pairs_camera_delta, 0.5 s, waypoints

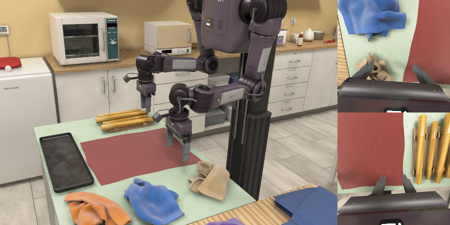R -105 -22 1486, -2 93 37, -45 -34 83, 45. L 32 134 1164, -2 93 38, -45 -35 83, 110. Base. Camera 1482, 2 -93 -38

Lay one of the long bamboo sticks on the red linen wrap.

R: position x=-92 y=+20 z=+96 rotation rx=+0.3 ry=+0.4 rz=+0.1 grip=-6 | L: position x=-1 y=+0 z=+0 rotation rx=+0.0 ry=+0.0 rz=+0.0 | base forward=+0 left=+0 turn_left=+0.0
